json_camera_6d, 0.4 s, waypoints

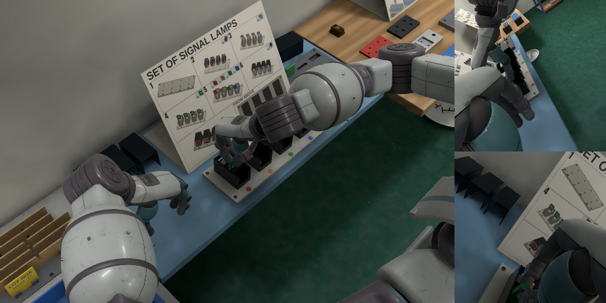R 15 15 1359, 2 61 79, -72 -54 44, 3, tips 22 46 153, 30 69 154, 7 69 154. L -136 143 1174, 0 62 79, -72 55 -43, 62, tips 21 -16 153, 30 -99 155, 5 -99 155. Base. Camera 1173, 0 -62 -78
{"right": {"position": [0.015, 0.015, 1.359], "rotation": [-0.698, 0.575, -0.427, -0.716, -0.544, 0.437], "gripper": 0.003, "thumb": [0.022, 0.046, 0.153], "index": [0.030, 0.069, 0.154], "middle": [0.007, 0.069, 0.154]}, "left": {"position": [-0.136, 0.143, 1.174], "rotation": [0.699, 0.562, -0.442, -0.715, 0.549, -0.433], "gripper": 0.062, "thumb": [0.021, -0.016, 0.153], "index": [0.030, -0.099, 0.155], "middle": [0.005, -0.099, 0.155]}, "base": [0.000, 0.000, 0.000]}

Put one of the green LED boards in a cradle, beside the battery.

{"right": {"position": [0.015, 0.021, 1.367], "rotation": [-0.698, 0.576, -0.426, -0.716, -0.544, 0.437], "gripper": 0.000, "thumb": [0.024, 0.058, 0.149], "index": [0.030, 0.060, 0.151], "middle": [0.006, 0.064, 0.152]}, "left": {"position": [-0.136, 0.143, 1.175], "rotation": [0.699, 0.562, -0.442, -0.715, 0.549, -0.433], "gripper": 0.062, "thumb": [0.021, -0.016, 0.153], "index": [0.030, -0.099, 0.155], "middle": [0.005, -0.099, 0.155]}, "base": [0.000, 0.000, 0.000]}
